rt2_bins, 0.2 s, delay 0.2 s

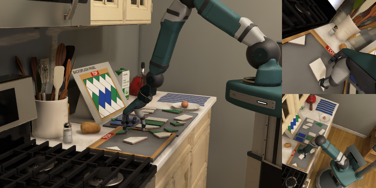R 344 -403 67, -16 6 -99, 66 -74 -15, 40, tips 15 9 125, 15 84 126, 6 43 74. Base. Camera 1090 973 540, -48 -85 -20, -87 48 3

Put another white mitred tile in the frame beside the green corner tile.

0 127 128 125 128 113 110 149 128 128 128 128 128 128 128 128 128 128 128 128
